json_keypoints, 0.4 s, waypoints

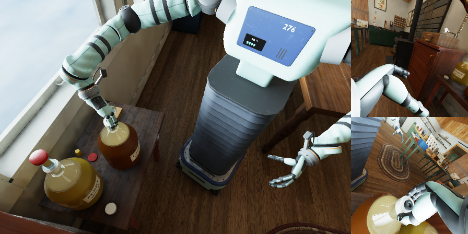R 506 -324 919, 0 -1 -100, 21 98 -1, 36, tips 12 13 104, 19 62 106, 3 62 105. L 271 235 847, 34 -78 -53, -91 -42 3, 81, tips 13 10 103, 18 -89 104, 3 -89 105. Base. Camera 680 62 1485, -49 -31 -82, -59 80 5
{"right": {"points": [506.2, -323.1, 1039.0, 500.2, -351.7, 919.2, 512.1, -296.6, 918.7], "thumb": [12.2, 12.8, 104.4], "index": [19.1, 61.8, 105.6], "middle": [3.2, 61.9, 105.1]}, "left": {"points": [229.8, 328.1, 910.4, 225.1, 213.7, 848.6, 316.5, 255.7, 845.7], "thumb": [12.7, 10.3, 103.3], "index": [17.8, -89.0, 104.3], "middle": [3.4, -89.5, 105.3]}, "base": [0.0, 0.0, 0.000]}

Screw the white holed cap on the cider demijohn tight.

{"right": {"points": [506.5, -324.6, 1038.3, 488.7, -335.3, 918.3, 524.6, -314.4, 918.3], "thumb": [14.5, 35.5, 99.4], "index": [17.7, 47.0, 102.3], "middle": [3.5, 53.9, 103.0]}, "left": {"points": [230.0, 327.8, 910.5, 225.3, 213.4, 848.7, 316.6, 255.5, 845.7]}, "base": [-0.1, -0.1, 0.000]}
